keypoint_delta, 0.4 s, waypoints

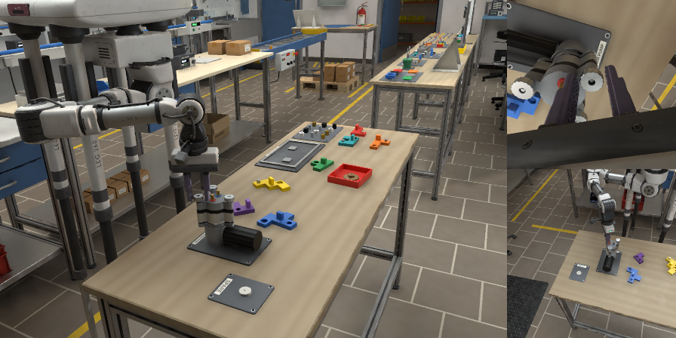R -157 481 991, -1 100 0, -100 -1 -2, 31. Base. Camera 628, -1 39 92, 100 4 0

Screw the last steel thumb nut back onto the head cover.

R501500500474501542522500457 B500500500
